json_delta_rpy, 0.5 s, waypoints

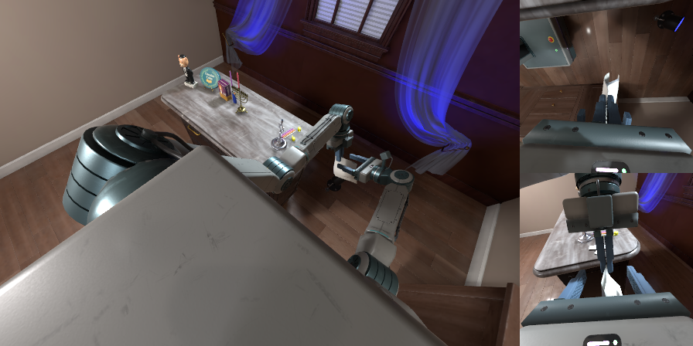R 686 69 970, 15 89 -43, 99 -17 0, 75. L 693 101 957, -8 -42 -91, 98 -18 0, 2. Camera 106 46 1614, 37 35 -86, 68 -73 0

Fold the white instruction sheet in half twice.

{"right": {"position": {"x": -4.5, "y": -26.1, "z": -54.0}, "rotation": {"roll": 0.4, "pitch": -0.2, "yaw": -0.1}}, "left": {"position": {"x": 0.0, "y": -0.1, "z": 0.3}, "rotation": {"roll": -0.2, "pitch": -0.5, "yaw": -0.1}, "grip": 0.04}}
